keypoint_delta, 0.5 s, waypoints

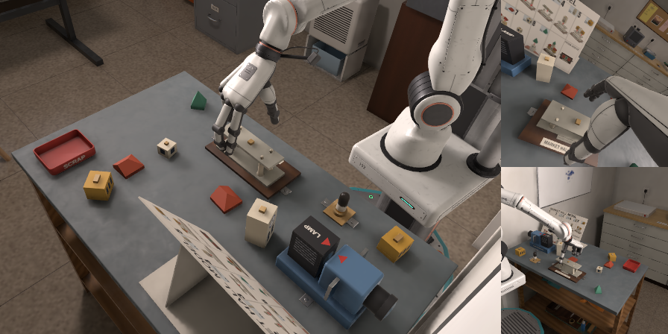R 45 731 796, 10 99 -4, -77 5 -64, 136, tips 21 -15 175, 34 148 177, 9 149 178, -14 57 94, -30 55 85. Camera 849, 4 73 68, 100 -6 0

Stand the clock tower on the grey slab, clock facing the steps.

R509462461477504444509497551t500528502i500477501m500477500r500501500l500500500
